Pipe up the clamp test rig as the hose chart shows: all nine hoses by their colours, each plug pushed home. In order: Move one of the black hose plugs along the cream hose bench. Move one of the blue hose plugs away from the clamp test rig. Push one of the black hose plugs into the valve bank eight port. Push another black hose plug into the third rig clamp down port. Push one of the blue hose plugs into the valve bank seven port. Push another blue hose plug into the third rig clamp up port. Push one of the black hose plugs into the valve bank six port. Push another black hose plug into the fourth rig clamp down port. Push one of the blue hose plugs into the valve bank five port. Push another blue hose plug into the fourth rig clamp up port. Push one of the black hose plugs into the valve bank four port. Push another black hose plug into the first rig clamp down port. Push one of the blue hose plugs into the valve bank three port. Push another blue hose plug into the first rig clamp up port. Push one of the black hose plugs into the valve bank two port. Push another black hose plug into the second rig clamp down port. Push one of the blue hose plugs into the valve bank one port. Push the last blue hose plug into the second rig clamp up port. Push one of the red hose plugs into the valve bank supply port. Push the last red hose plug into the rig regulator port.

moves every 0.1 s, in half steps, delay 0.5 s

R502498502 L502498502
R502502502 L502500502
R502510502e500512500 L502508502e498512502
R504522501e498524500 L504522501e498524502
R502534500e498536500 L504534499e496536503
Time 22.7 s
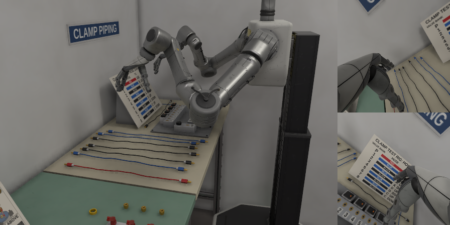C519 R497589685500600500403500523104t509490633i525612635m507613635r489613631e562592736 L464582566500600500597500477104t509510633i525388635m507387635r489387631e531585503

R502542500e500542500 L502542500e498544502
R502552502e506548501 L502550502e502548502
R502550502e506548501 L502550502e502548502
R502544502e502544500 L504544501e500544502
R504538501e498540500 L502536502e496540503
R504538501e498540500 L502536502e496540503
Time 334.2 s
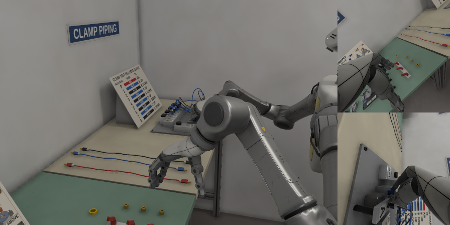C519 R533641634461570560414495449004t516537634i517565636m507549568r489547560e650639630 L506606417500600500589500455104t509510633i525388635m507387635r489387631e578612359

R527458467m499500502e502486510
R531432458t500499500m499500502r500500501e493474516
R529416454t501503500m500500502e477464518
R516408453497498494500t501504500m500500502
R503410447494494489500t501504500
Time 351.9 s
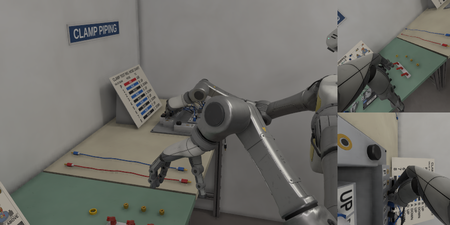C519 R502640654477568569404495472000t517539634i517561635m507549568r489547560e619630623 L506606417500600500589500455104t509510633i525388635m507387635r489387631e578612359

Rt506533484i507468482
Rt506535483i507466481
Rt504527488i505474487
R502496500t502510497i502491497
R502500500t500499500i500501500
hold
Ri500501500
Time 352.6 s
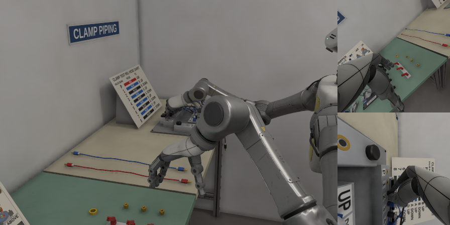C519 R502640654477569569404496473001t516538634i518561635m507549568r489547560e619630624 L506606417500600500589500455104t509510633i525388635m507387635r489387631e578612359

R502500502500502500500t500500499
Rt500498500i500503500
Rt499494500i499507500m500499503r500498503
Rt499494500i499507500m500498505r500499505
Rt500496500m499499508r500499506
R504498499t500499500i499506500m499500505r500499506
R507484484m500500503r501499505
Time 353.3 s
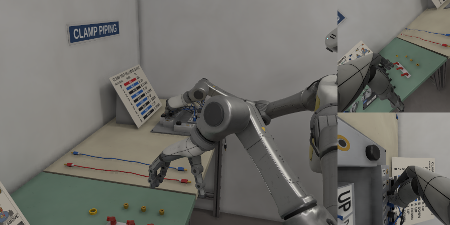C519 R502640654478569569404495473005t516535634i518564636m507549568r489547560e618630623 L506606417500600500589500455104t509510633i525388635m507387635r489387631e578612359

R514462465i498506501m500500502r501498504e501492506
R518436454t500501500i499502500m500500502r500499503e495482509
R520416452i500499500m500500502e489474508
R533412456500496500500m500500502r500500501e494472513
R549414465500492498500i500498500m500500502
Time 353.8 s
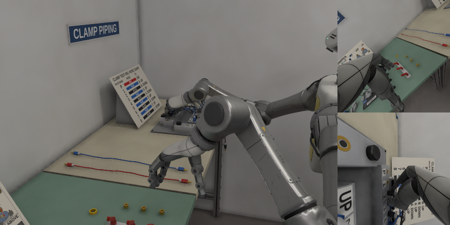C519 R502640654478569569404495473012t515530634i517569635m507547576r489545568e619630623 L506606417500600500589500455104t509510633i525388635m507387635r489387631e578612359

R577438474498488498500m500500502
R601466476498484498500
R616492478499482496500
R618500479499480496500
R617502482499480496500
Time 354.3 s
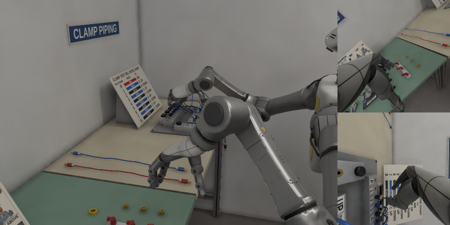C519 R509619641475568569405495470012t515531634i516572635m507547579r489544571e620625627 L506607417500600500589500455104t509510633i525388635m507387635r489387631e578612359

R617502482499480494500e605506522
R617504482499480494500e609502518
R618504479499480496500
R618504479497480496500
R617504482497480496500
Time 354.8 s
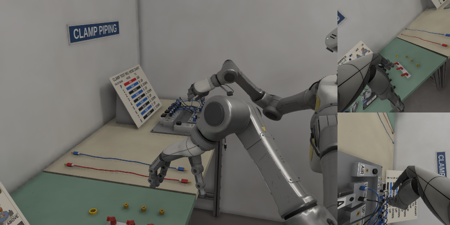C519 R537615635465568564411496455012t515531634i516571635m507547580r489544571e643628635 L506606417500600500589500455104t509510633i525388635m507387635r489387631e578612359

R611518485499480496500
R605536488499480496500
R582564496499482496500
R552592507499486496500
R527610514500488498500
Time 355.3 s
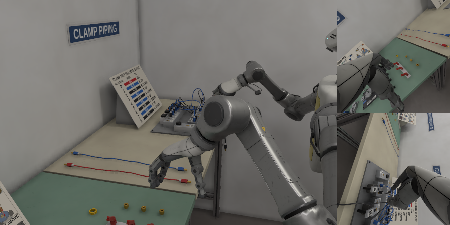C519 R567616629455570556421498439012t515531634i516571635m507547580r489544571e673630636 L506606417500600500589500455104t509510633i525388635m507387635r489387631e578612359

R511612516500490498500
R507606515500492498500
R506596513500494500500
R506578509500494500500
R505558507
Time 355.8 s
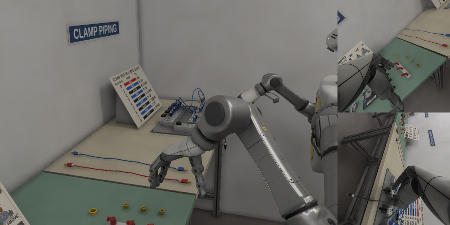C519 R584635628448570549431500427012t515531634i516571635m507547580r489544571e697641622 L506606417500600500589500455104t509510633i525388635m507387635r489387631e578612359

R503534506502498500500
R502514502
R502504500500500500500
hold
hold
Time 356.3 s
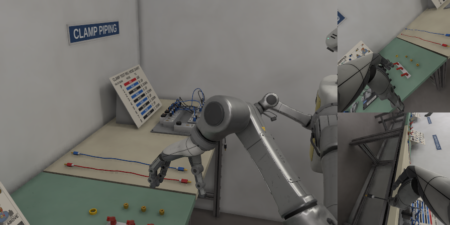C519 R585658631446571545436500423012t515531634i516571635m507547580r489544571e703651611 L506606417500600500589500455104t509510633i525388635m507387635r489387631e578612359

R500514502500498498500
R497532507499494496500
R493548509497490496500
R493556509497490496500
R492560510497490494500
